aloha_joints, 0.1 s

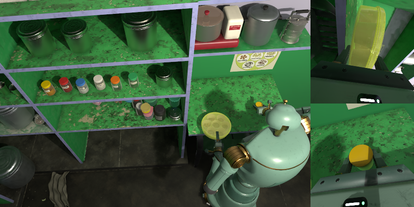R joints 27 67 -69 126 8 -81 -58, 419 -336 126, 81 -20 -55, -25 -97 -2, 55. L joints -8 30 -48 99 -111 -33 54, 357 87 62, 88 -48 -2, 2 -1 100, 64. Torso joints 471. Base. Camera -298 804 1800, 54 -19 -82, -41 -91 -6
[-0.146, 0.525, -0.840, 1.719, -1.931, -0.582, 0.937, 0.58, 0.464, 1.178, -1.211, 2.204, 0.139, -1.408, -1.008, 0.50, 0.471, 0.000, 0.000, 0.000]

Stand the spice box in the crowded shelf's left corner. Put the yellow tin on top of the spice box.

[-0.112, 0.557, -0.901, 1.721, -1.974, -0.585, 0.988, 0.53, 0.462, 1.162, -1.246, 2.324, 0.128, -1.468, -1.052, 0.44, 0.471, 0.000, 0.000, 0.000]
